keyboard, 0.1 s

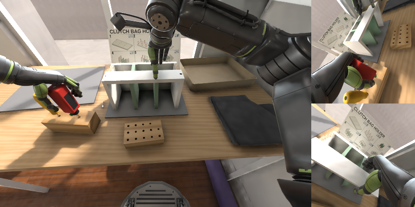R -3 233 399, 0 100 0, -7 0 100, 78, tips 15 0 124, 21 93 125, 4 93 125, -13 94 121, -28 94 107. L -314 292 284, 1 100 -2, -64 -1 -77, 66, tips 26 -7 124, 19 -91 126, 4 -84 125, -12 -80 122, -28 -86 110. Base. Head 0 47. Camera 454, 0 73 68, 100 0 0

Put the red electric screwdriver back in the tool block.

L> z12 thumb -2 -7 2 index 0 5 1
